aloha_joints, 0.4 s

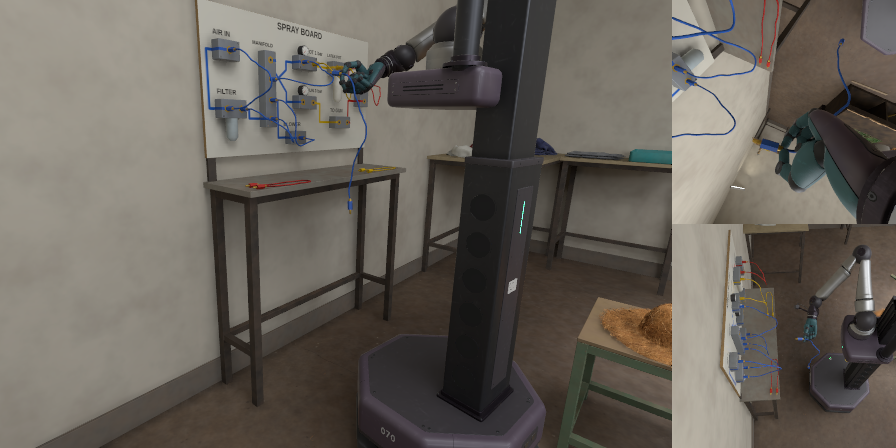R joints 83 60 68 131 18 39 67, 378 100 1125, 21 95 24, -3 26 -97, 0, tips 16 37 106, 19 53 108, 7 45 63, -10 43 56, -22 42 51. Torso joints 795. Base. Camera -538 954 996, 71 -66 -25, -68 -74 2
[1.446, 1.049, 1.187, 2.284, 0.323, 0.674, 1.173, 0.00, 0.016, 0.037, 0.106, 0.019, 0.053, 0.108, 0.007, 0.045, 0.063, -0.010, 0.043, 0.056, -0.022, 0.042, 0.051, 0.795, 0.000, 0.000, 0.000]

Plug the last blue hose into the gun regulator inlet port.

[1.446, 1.048, 1.188, 2.284, 0.323, 0.674, 1.173, 0.00, 0.017, 0.041, 0.104, 0.020, 0.049, 0.105, 0.006, 0.045, 0.064, -0.010, 0.043, 0.056, -0.021, 0.042, 0.052, 0.795, 0.047, -0.103, 0.000]
